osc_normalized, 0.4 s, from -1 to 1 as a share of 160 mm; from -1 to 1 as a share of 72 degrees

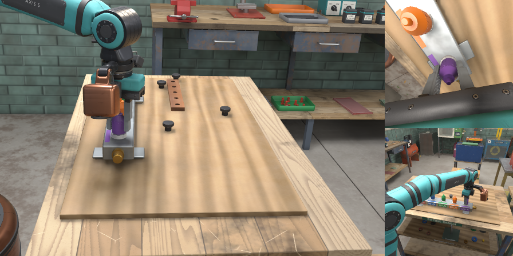R 676 -288 88, 0 0 -100, 98 -22 0, 30. Camera 789 -1308 525, 5 92 -40, 100 -4 5

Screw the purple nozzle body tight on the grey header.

[0.003, 0.001, -0.001, -0.001, 0.000, -0.656, 0.54]
